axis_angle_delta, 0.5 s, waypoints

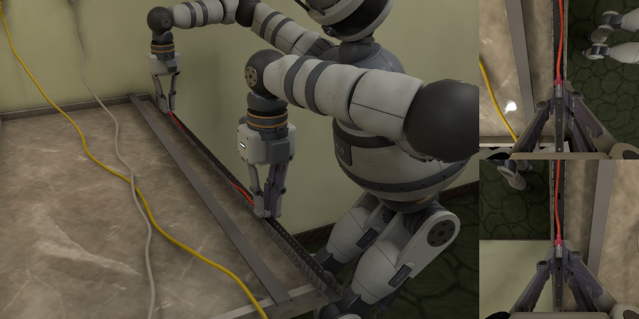R 448 -367 44, 0 2 -100, 98 20 0, 11. L 325 218 58, -1 2 -100, -98 -20 0, 12. Camera 510 830 471, -20 -87 -45, -98 22 0

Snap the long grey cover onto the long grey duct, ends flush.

right position: 0.0 0.0 0.0; rotation: -0.94 0.34 0.03 0.1; gripper: 2.6
left position: 0.0 0.0 0.0; rotation: 0.68 0.68 -0.27 0.1; gripper: 1.9
